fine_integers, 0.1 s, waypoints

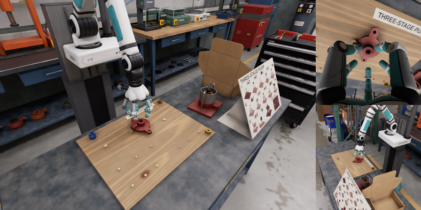R 504 0 97, 10 0 -100, 58 81 6, 63, tips 0 -40 146, 38 -13 147, 23 32 146, -23 32 147, -37 -12 147. Base. Camera 1030 -377 609, -59 56 -59, 68 73 1
50409,16,9719,9399,28981,444,6349,0,-4002,14621,3798,-1251,14651,2332,3209,14622,-2344,3186,14676,-3724,-1238,14676,0,0,0

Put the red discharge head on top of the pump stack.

50911,50,6973,9606,29644,139,5593,0,-3606,14621,3315,-1056,14652,2094,2924,14623,-2045,2786,14676,-3227,-1037,14675,12,-3,-2
